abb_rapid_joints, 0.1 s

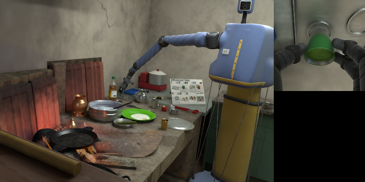R joints 72 85 -148 49 -3 18 59, 296 -1240 68, 21 -34 -92, 85 53 0, 47, tips 0 -35 176, 15 33 178, -15 35 178. Torso joints 894. Base. Camera 1909 1068 748, -61 -76 -23, -79 60 8
MoveAbsJ [71.7,85.0,-147.8,48.8,-2.6,18.4,58.7], vmax, fine, tool0;
g_MoveTo 46.9;
Set_thumb [0.0,-35.4,176.3];
Set_index [15.2,32.8,177.7];
Set_middle [-15.2,35.2,177.9];
Set_torso [894.0];
Set_base [0.0,0.0,0.0];

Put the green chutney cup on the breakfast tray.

MoveAbsJ [64.5,82.3,-147.1,46.7,2.9,18.2,64.8], vmax, fine, tool0;
g_MoveTo 32.2;
Set_thumb [0.0,-25.7,173.8];
Set_index [15.2,25.5,176.0];
Set_middle [-15.2,26.4,176.1];
